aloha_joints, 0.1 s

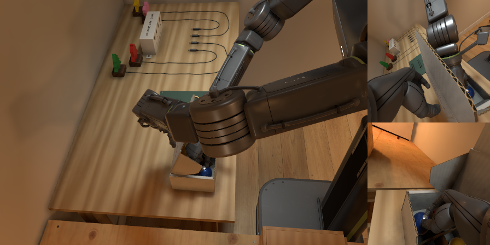R joints 40 10 -85 65 48 -25 21, 439 103 60, -18 23 -96, 71 70 3, 2, tips 13 29 105, 13 50 105, 6 37 56, -9 34 50, -18 34 45. L joints 84 22 -122 71 121 -43 -51, 518 88 187, -12 25 -96, -6 96 26, 25, tips 12 -13 104, 12 -66 105, 5 -37 62, -8 -34 56, -18 -33 50. Torso joints 933. Base. Camera 344 646 983, 15 -61 -78, -99 -12 -10
[1.459, 0.377, -2.135, 1.233, 2.119, -0.755, -0.898, 0.32, 0.012, -0.013, 0.104, 0.012, -0.066, 0.105, 0.005, -0.037, 0.062, -0.008, -0.034, 0.056, -0.018, -0.033, 0.050, 0.692, 0.171, -1.489, 1.127, 0.831, -0.433, 0.371, 0.02, 0.013, 0.029, 0.105, 0.013, 0.050, 0.105, 0.006, 0.037, 0.056, -0.009, 0.034, 0.050, -0.018, 0.034, 0.045, 0.933, 0.000, 0.000, 0.000]

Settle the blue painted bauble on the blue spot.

[1.459, 0.377, -2.135, 1.233, 2.119, -0.755, -0.898, 0.31, 0.012, -0.013, 0.104, 0.012, -0.065, 0.105, 0.005, -0.037, 0.063, -0.008, -0.034, 0.056, -0.018, -0.033, 0.049, 0.692, 0.171, -1.489, 1.127, 0.831, -0.434, 0.371, 0.00, 0.013, 0.031, 0.105, 0.013, 0.048, 0.105, 0.005, 0.037, 0.056, -0.009, 0.035, 0.050, -0.018, 0.034, 0.045, 0.933, 0.000, 0.000, 0.000]
